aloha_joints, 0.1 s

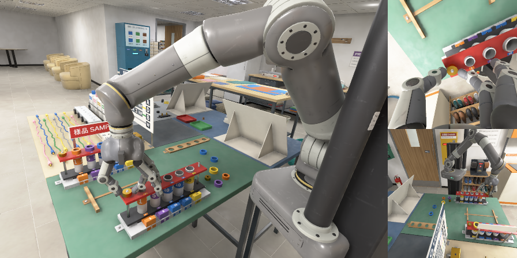R joints -104 40 -47 95 12 72 124, 248 536 945, -1 -3 -100, -11 -99 3, 25, tips 0 -25 176, 30 95 176, 0 23 178, -30 95 176. Torso joints 725. Base. Camera -275 549 1347, 86 -35 -37, -35 -94 8
[-1.813, 0.694, -0.812, 1.655, 0.203, 1.257, 2.162, 0.16, 0.000, -0.025, 0.176, 0.030, 0.095, 0.176, 0.000, 0.023, 0.178, -0.030, 0.095, 0.176, 0.725, 0.000, 0.000, 0.000]

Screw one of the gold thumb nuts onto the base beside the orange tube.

[-1.753, 0.654, -0.716, 1.652, 0.126, 1.229, 2.040, 0.19, 0.000, -0.028, 0.176, 0.030, 0.095, 0.176, 0.000, 0.025, 0.178, -0.030, 0.094, 0.176, 0.726, 0.000, 0.000, 0.000]
